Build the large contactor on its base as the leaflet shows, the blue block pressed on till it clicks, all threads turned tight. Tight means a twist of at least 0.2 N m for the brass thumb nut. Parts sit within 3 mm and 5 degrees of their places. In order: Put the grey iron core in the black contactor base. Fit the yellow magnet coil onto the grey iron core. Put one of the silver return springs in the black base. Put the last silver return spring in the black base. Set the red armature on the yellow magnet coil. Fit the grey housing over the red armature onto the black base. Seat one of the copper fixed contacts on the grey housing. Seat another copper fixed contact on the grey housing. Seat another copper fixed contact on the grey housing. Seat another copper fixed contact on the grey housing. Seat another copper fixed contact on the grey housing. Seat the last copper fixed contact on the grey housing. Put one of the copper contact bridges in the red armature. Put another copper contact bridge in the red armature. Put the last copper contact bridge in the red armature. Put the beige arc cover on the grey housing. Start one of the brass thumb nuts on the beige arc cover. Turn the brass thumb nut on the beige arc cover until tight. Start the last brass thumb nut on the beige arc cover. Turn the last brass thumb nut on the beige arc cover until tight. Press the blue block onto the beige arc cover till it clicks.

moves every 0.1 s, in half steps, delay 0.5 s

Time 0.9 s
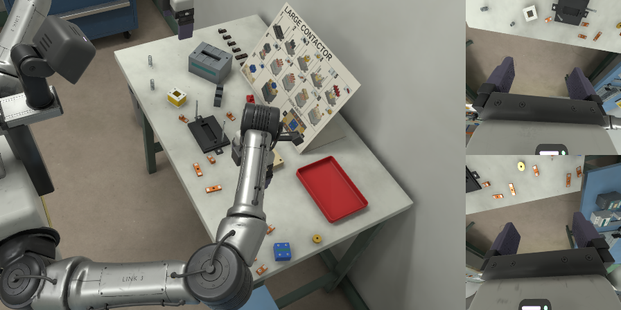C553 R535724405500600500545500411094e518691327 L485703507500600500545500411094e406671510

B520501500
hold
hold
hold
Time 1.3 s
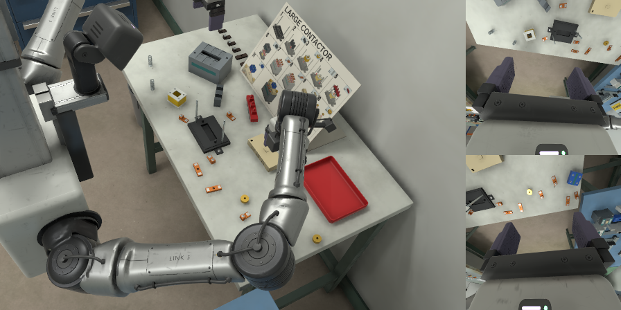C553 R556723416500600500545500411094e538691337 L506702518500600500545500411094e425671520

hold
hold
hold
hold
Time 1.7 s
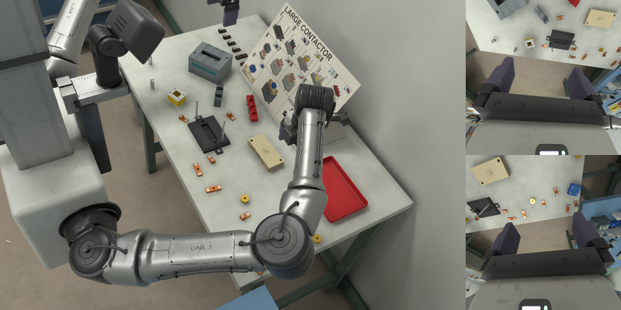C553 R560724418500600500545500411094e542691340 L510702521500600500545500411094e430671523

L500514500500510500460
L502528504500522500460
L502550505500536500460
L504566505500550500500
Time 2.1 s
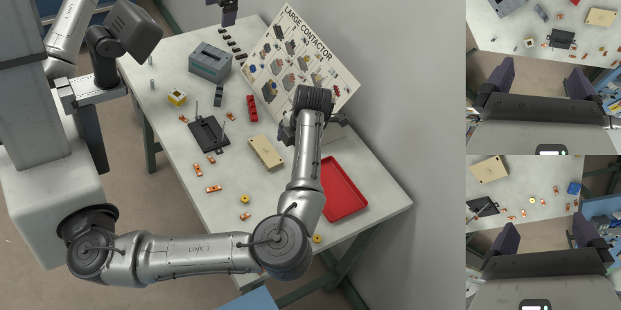C553 R560724418500600500545500411094e542691340 L510702521500600500545500411094e430671523

L505582507500560500460e502538523
L506588508500566500460e502540523
L504592509500570500462e502546525
L506592508500570500500e504550524
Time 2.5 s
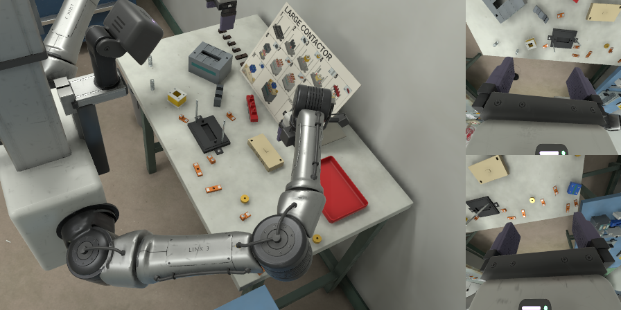C553 R560724418500600500545500411094e542691340 L510707521500600500532500405092e430674525

L506592508500570500500e504548520
L506592508500570500500e505546517
L506592508500570500500e507546516
L506592508500568500500e509548516
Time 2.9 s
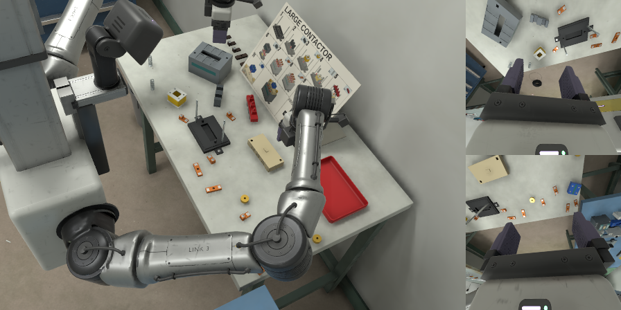C553 R560724418500600500545500411094e542691340 L511725523500600500487500401056e430683530

L504590509500568500500e508548514
L504592509500570500500e509548511
L506592508499570498500e510544509
L506590508499568498500
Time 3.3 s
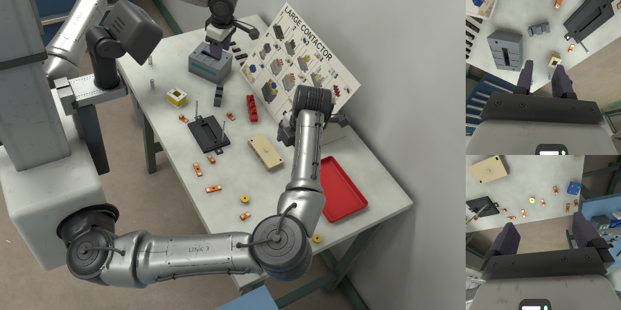C553 R560724418500600500545500411094e542691340 L513744525500600500441500420036e432692534

L506586508502566499500
L505580507502562499500
L504566505500550500500
L502548504500536500500
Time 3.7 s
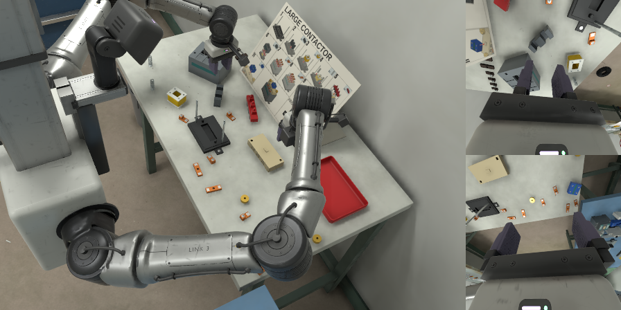C553 R560724418500600500545500411094e542691340 L514763526500600500410500457036e434702536

L502528504500522500500
L501516502500512500500
Le504498498
L500502500500502500500
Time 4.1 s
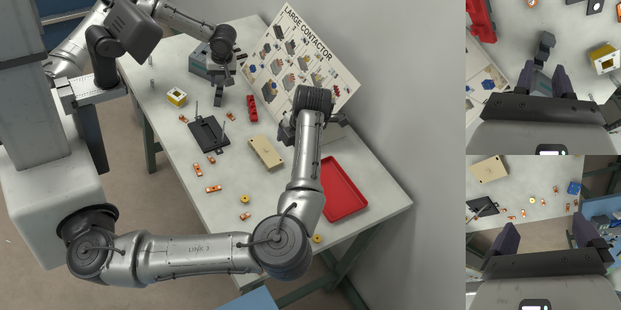C553 R560724418500600500545500411094e542691340 L515780528500600500400500499036e437711537

hold
hold
L500512500
L501524502
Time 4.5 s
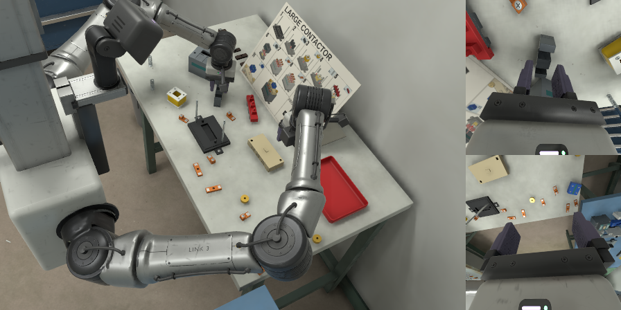C553 R560724418500600500545500411094e542691340 L515784528500600500401500510036e438713537

L500532500
L500530500
L500524500
L500514500
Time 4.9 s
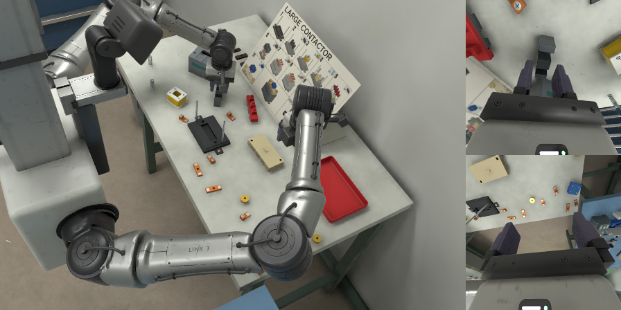C553 R560724418500600500545500411094e542691340 L515784528500600500401500511036e438713537

L500506500
hold
L501500502500500500478
hold
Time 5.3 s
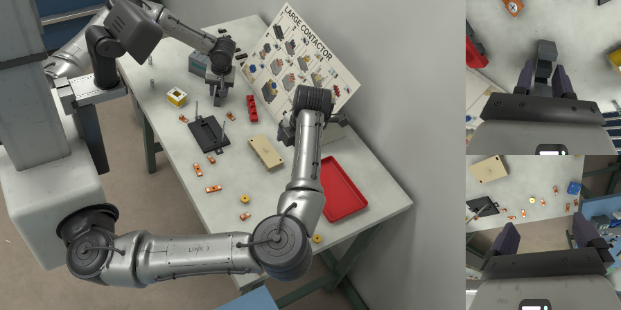C553 R560724418500600500545500411094e542691340 L515791528500600500401500510036e439716537

hold
hold
hold
hold
hold
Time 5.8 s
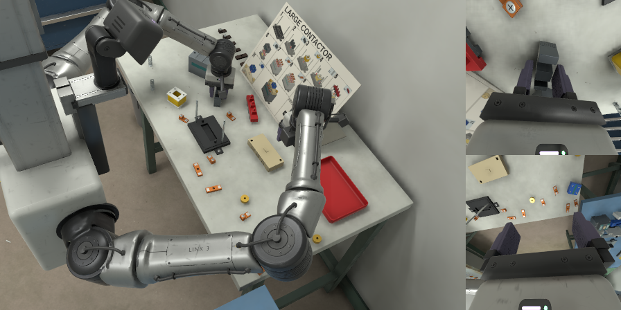C553 R560724418500600500545500411094e542691340 L515791528500600500401500510036e439717537

hold
hold
hold
L500484496500498500500
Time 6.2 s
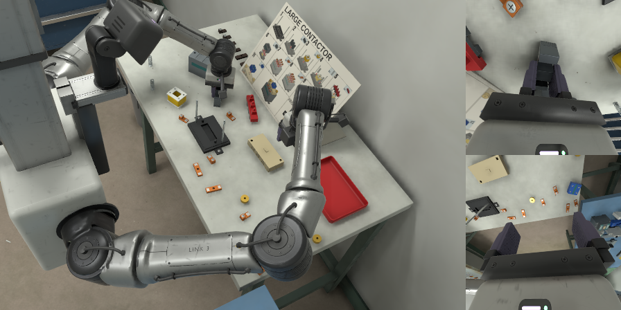C553 R560724418500600500545500411094e542691340 L515791528500600500401500511024e439717537

L498466486500494500500e497476499
L495448463500484500500
L489440437500474500500
L484438411500464500500
L482440396500456500500e502454490
L481448388500452500500e511456486
L482462390498454501500e519462483
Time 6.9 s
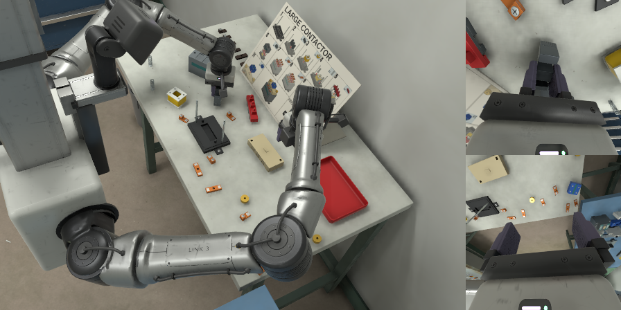C553 R560724418500600500545500411094e542691340 L515786525500600500400500505024e438713537

L482500405498460501500
L487536427498468501500
L492554451498480501500
L497548473500490500500
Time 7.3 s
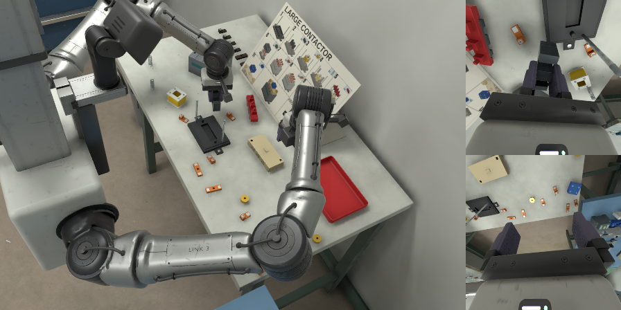C553 R560724418500600500545500411094e542691340 L511774505500600501403500476024e439705535

L498534490500494500500
L498518496
L499506498
hold
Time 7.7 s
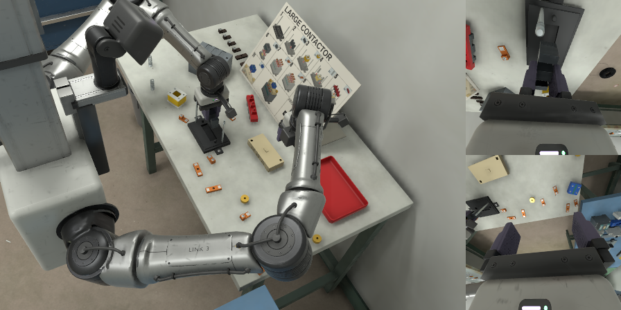C553 R560724418500600500545500411094e542691340 L508779489500600500411500455024e444704532

hold
hold
L501508502
L502518504499500498500
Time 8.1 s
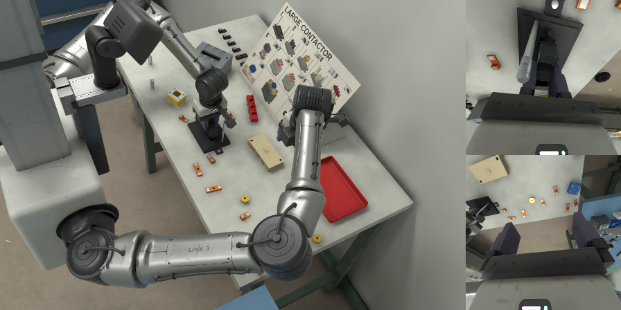C553 R560724418500600500545500411094e542691340 L507784488500600500412500452024e446707532

L501518502e505506498
L501510502
hold
L500500500
L500498500
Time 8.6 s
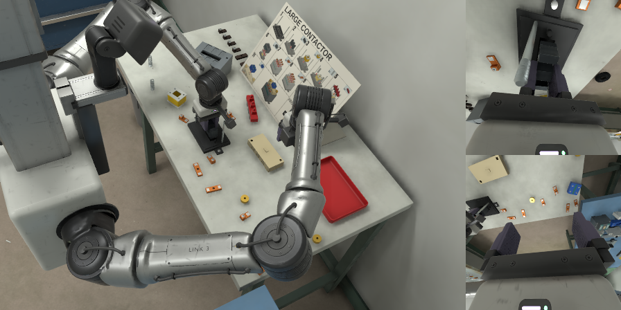C553 R560724418500600500545500411094e542691340 L508786488500600500412500452024e446708532

hold
hold
L500504500
L500508500502500499500
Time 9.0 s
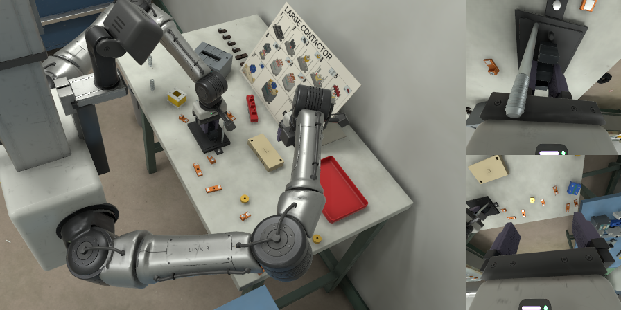C553 R560724418500600500545500411094e542691340 L508788488500600500412500452024e447709532

L500508500
L502506499500500500510
L503502501500500500504
L501502502
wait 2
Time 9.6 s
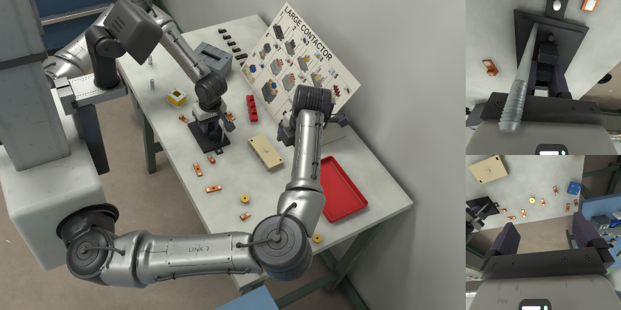C553 R560724418500600500545500411094e542691340 L507789488501600501412501452024e447709532

L500500500
hold
hold
hold
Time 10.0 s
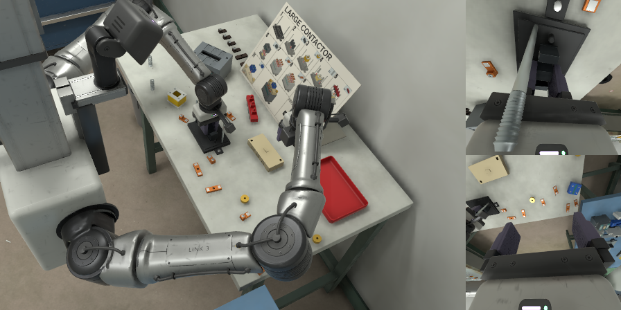C553 R560724418500600500545500411094e542691340 L508790488501600500412501453027e447710532

L500482500
L500460500500500500538
L498430505500504500500
L491410510500510500500e468452506
L482396523500522500500e450448511
L471398537500534500500e436458518
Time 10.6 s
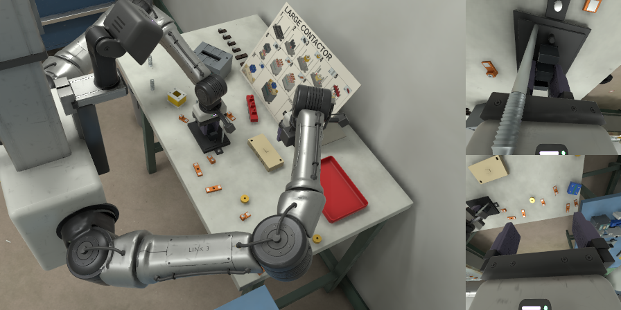C553 R560724418500600500545500411094e542691340 L508790488501600501412501452028e447709532

L459426551498548501500e425480524
L452458559501556502500
L448486565501562502500
L448504565501564502500
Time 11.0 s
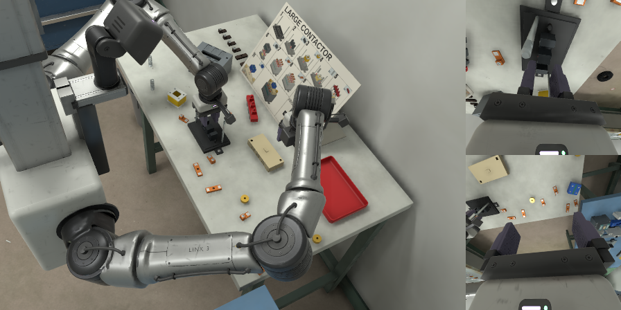C553 R560724418500600500545500411094e542691340 L507774489501600501410501457030e441701533

L447534567500564500500
L445560568500566500500e430542520
L446578566501564502500e439544516
L452580560501558502500e447542513
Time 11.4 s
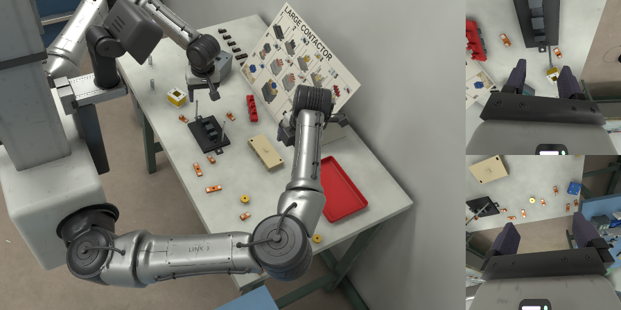C553 R560724418500600500545500411094e542691340 L498761500501600500400501490065e425699538

L464568547500544500500e462536508
L476552530502530499500e476524504
L489534514502516499500
L496522506500506500500
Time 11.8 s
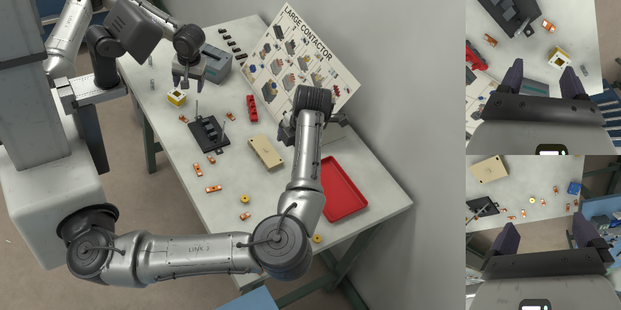C553 R560724418500600500545500411094e542691340 L487769514501600500407501536066e411708543

hold
L500502500500500500500
hold
L500500500
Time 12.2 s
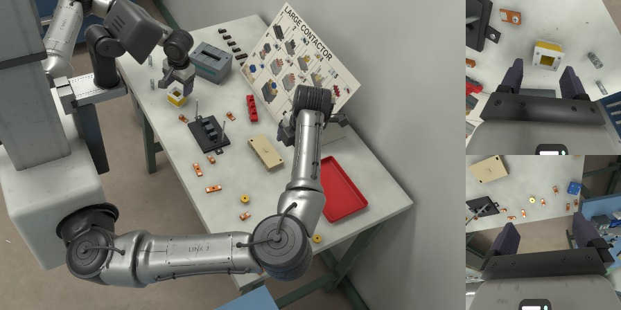C553 R560724418500600500545500411094e542691340 L480782522500600500421500561066e405713544

L500502500
L500514500
L500526500
L500534500
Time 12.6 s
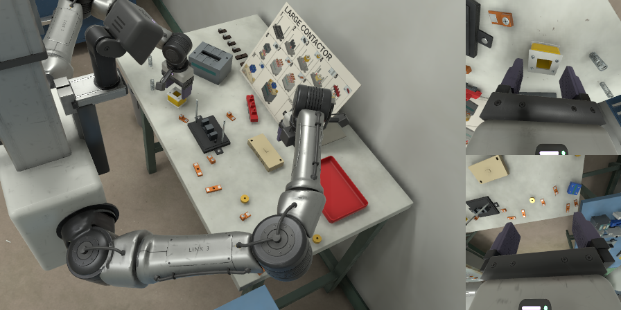C553 R560724418500600500545500411094e542691340 L480784523500600500421500562066e405714544

L500534500
L500526500
L500516500
hold
L500502500
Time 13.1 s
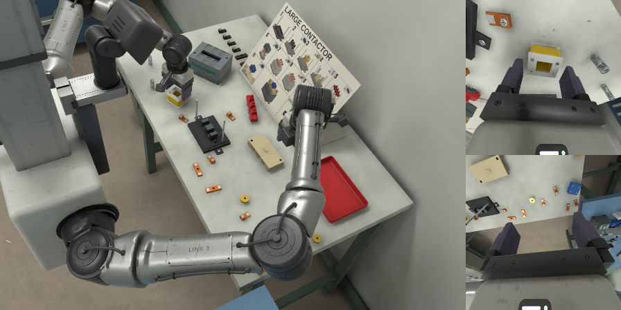C553 R560724418500600500545500411094e542691340 L480787523500600500421500562066e406715544

hold
L500500500500500500478
hold
hold
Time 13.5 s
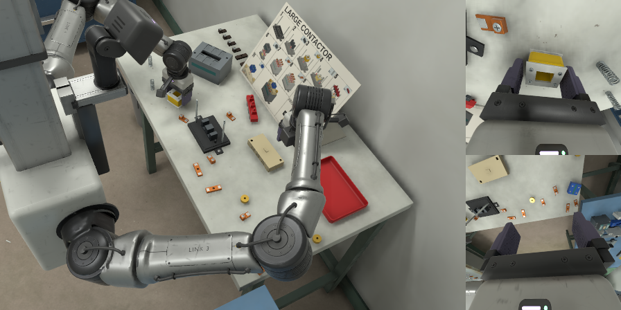C553 R560724418500600500545500411094e542691340 L480792523500600500421500562066e407717544

hold
hold
hold
hold
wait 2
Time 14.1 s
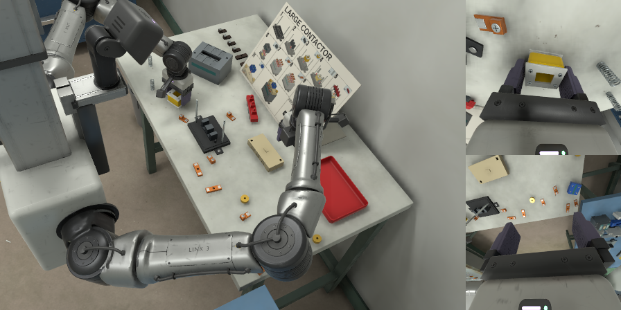C553 R560724418500600500545500411094e542691340 L480792523500600500421500562054e407717544

hold
L501482497500498500500
L504460494500494500500
L516432482500484500500e509470496
L526412471500470500500e519458494
L538398457500458500500e531450491
L543392448500450500500e544450487
L548398440500444500500e555446482
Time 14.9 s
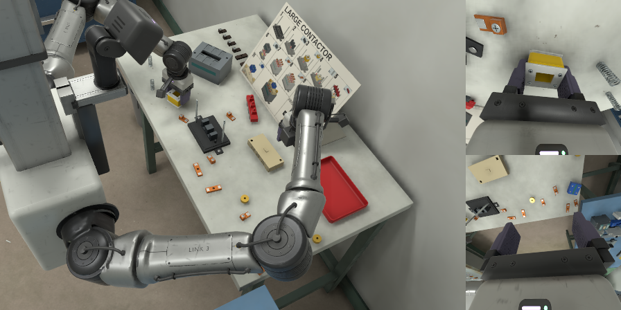C553 R560724418500600500545500411094e542691340 L480790522500600500421500561054e406716544

L552412435500440500500e565446478
L555446432498436501500e574456474
L557480431498434501500e579466471
L552512435500436500500e577482472
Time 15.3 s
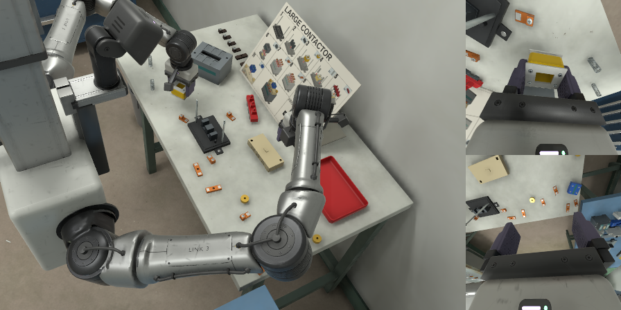C553 R560724418500600500545500411094e542691340 L486772516500600500409500541054e412707542

L546534440500444500500e572496475
L538564453500454500500e565516480
L529586463500464500500e560528482
L520582476499476498500e543534489
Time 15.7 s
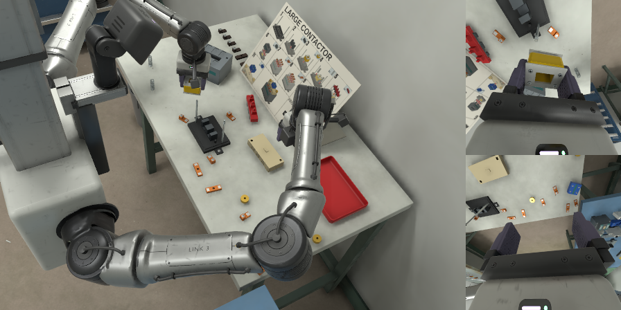C553 R560724418500600500545500411094e542691340 L496757502500600500400500498054e426697537

L511564486499486498500e528528494
L505540496500492500500
L502524499
hold
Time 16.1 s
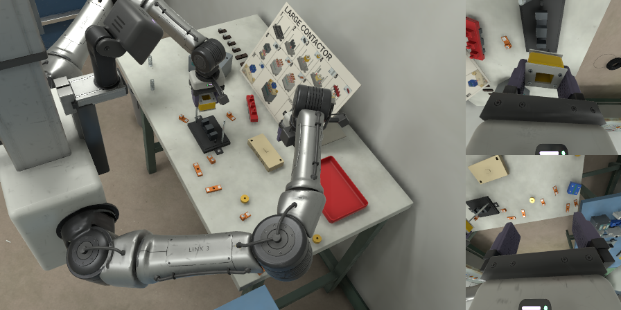C553 R560724418500600500545500411094e542691340 L506766491499600500408500462054e441699532

L500502500
hold
hold
L500504500499500498500
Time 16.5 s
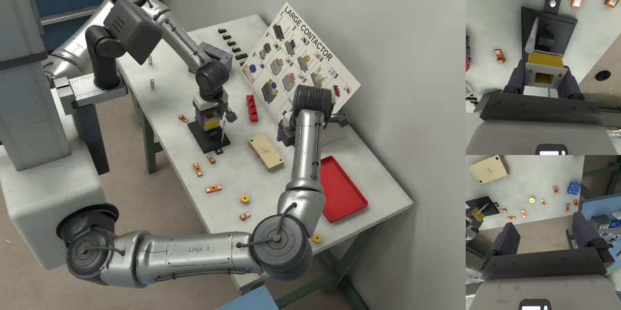C553 R560724418500600500545500411094e542691340 L508778488500600500412500453054e445704531

L500510500
L497514499
L500510500
hold
L500504500
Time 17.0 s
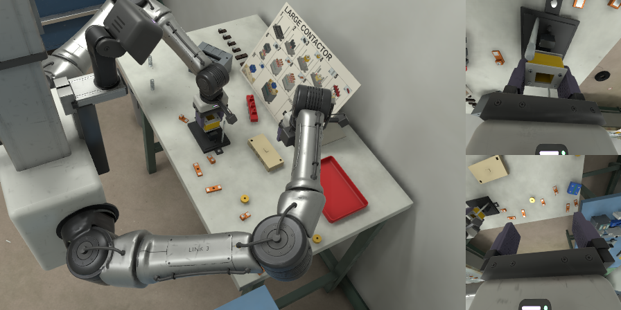C553 R560724418500600500545500411094e542691340 L508779488500600500412500453054e445704532

hold
hold
hold
L500502500
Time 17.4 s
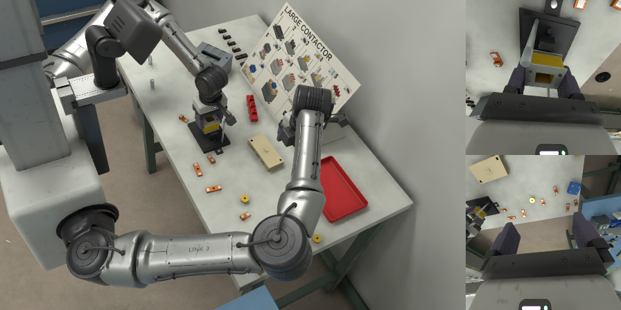C553 R560724418500600500545500411094e542691340 L508781488501600500412500453054e445705532

L503500501
hold
L503500501
hold
L502500499
hold
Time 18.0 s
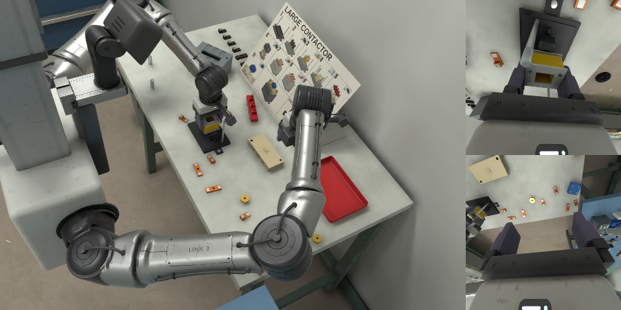C553 R560724418500600500545500411094e542691340 L508781488500600500412500453054e445705532

L500500500
hold
hold
L500510500
L500518500
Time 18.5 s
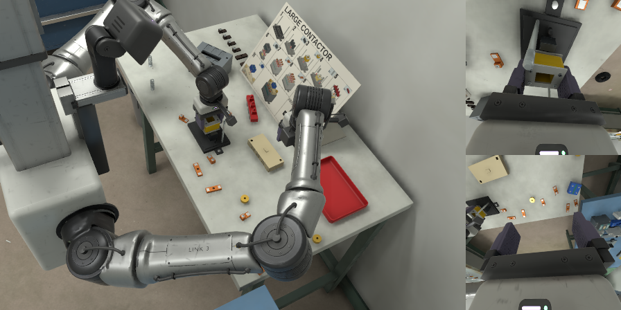C553 R560724418500600500545500411094e542691340 L508782488500600500412500453054e446705532

L500522500
L500518500
L500514500
L500510500500500500510
L500506500500500500506
hold
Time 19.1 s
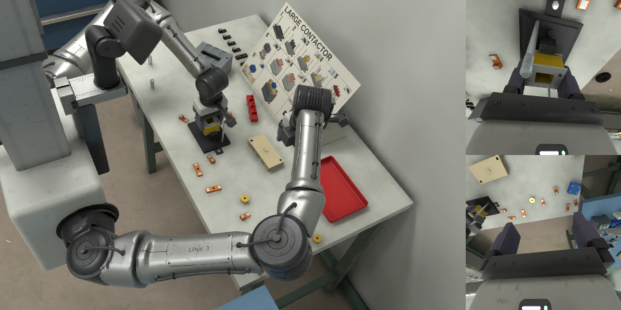C553 R560724418500600500545500411094e542691340 L508784488500600500412500453054e446707532

hold
L498500501
hold
hold
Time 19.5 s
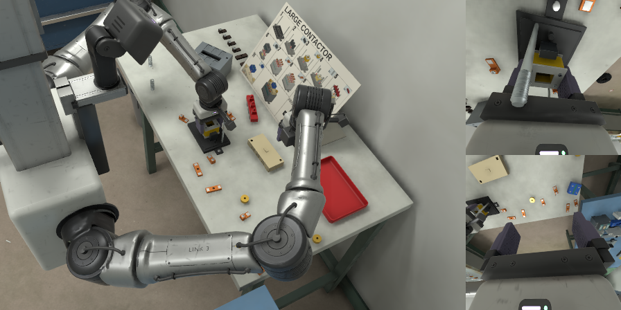C553 R560724418500600500545500411094e542691340 L508787488500600500412500453054e447709532

hold
L500482500
L500460500500500500466e491474500
L495432504e477460503
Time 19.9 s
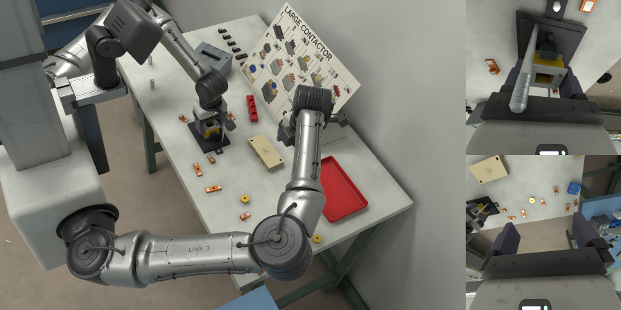C553 R560724418500600500545500411094e542691340 L508787488500600500412500453060e447709532

L489412509500504500500e466454506
L478406519500508500500e452456510
L468414527500510500500e443462514
L459440536500512500500
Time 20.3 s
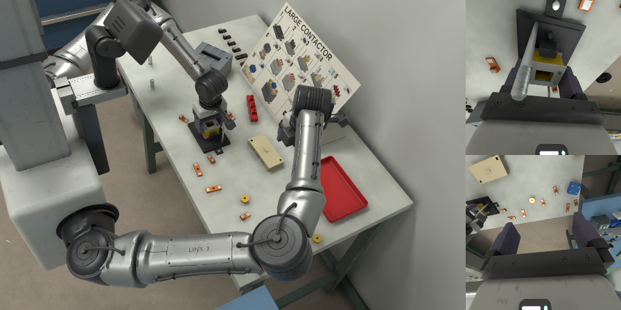C553 R560724418500600500545500411094e542691340 L508784488500600500412500453060e446706532

L449466542500516500500
L431492557501522502500
L415508570501526502500
L408530578501526502500e384536530
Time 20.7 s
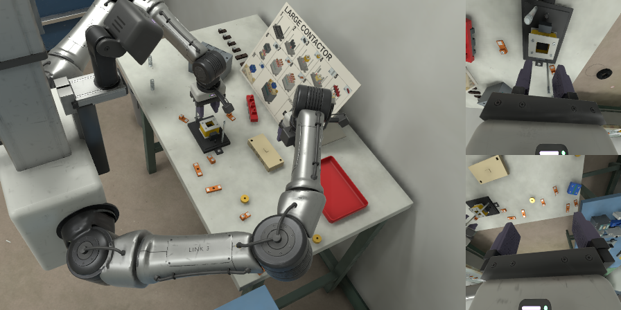C553 R560724418500600500545500411094e542691340 L504766491501600500410501457029e437698534

L409546575500526500500e387544522
L410556573500528500500e388552515
L413556571501528502500e394558508
L416556568501526502500e395568501
